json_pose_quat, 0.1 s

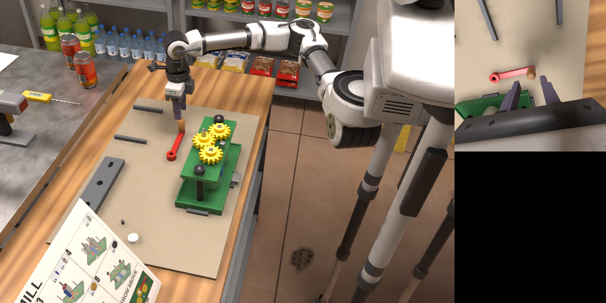R 723 -182 108, -1 0 -100, 1 -100 0, 41. Base. Camera 372 836 938, 14 -72 -68, -98 -22 3
{"arm": {"position": [0.723, -0.182, 0.108], "rotation": [0.001, -1.000, -0.005, 0.003], "gripper": 0.041}, "base": [0.000, 0.000, 0.000]}

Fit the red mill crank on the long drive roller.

{"arm": {"position": [0.724, -0.182, 0.100], "rotation": [0.001, -1.000, -0.005, 0.000]}}
